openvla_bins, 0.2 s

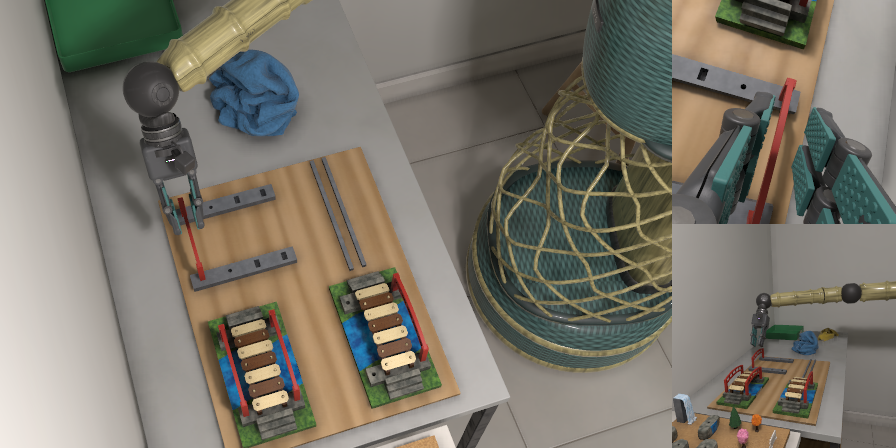R -254 -13 1563, 16 86 48, -95 26 -16, 26. Camera 2299, 2 -48 -88

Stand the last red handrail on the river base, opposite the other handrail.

128 132 136 128 128 128 59
